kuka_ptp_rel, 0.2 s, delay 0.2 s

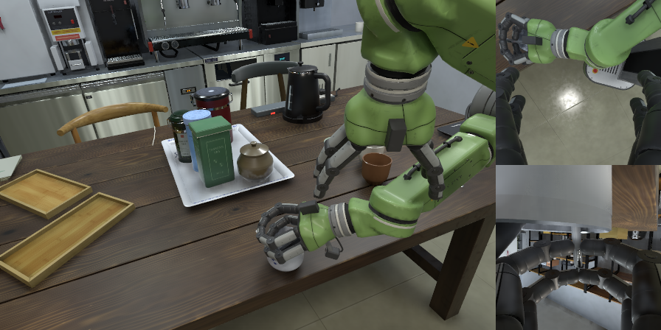R joints -52 -9 20 63 92 48 163, 512 96 91, 92 14 -37, -18 98 -7, 4, tips 18 -11 131, 18 10 131, -18 6 130, -18 -6 130. L joints 2 -63 84 98 130 158 132, 317 134 281, 3 -28 -96, -97 -24 4, 126, tips 18 74 147, 18 -74 147, -18 -74 147, -18 74 147. Torso joints 789. Camera 316 531 527, 38 -78 -49, -91 -40 -7

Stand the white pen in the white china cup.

R: GRIP(12.3)
R: SET_thumb({thumb_x 0.0, thumb_y -3.5, thumb_z 0.1})
R: SET_index({index_x 0.0, index_y 4.3, index_z 0.2})
R: SET_middle({middle_x 0.0, middle_y 5.3, middle_z 0.3})
R: SET_ring({ring_x 0.0, ring_y -5.3, ring_z 0.3})
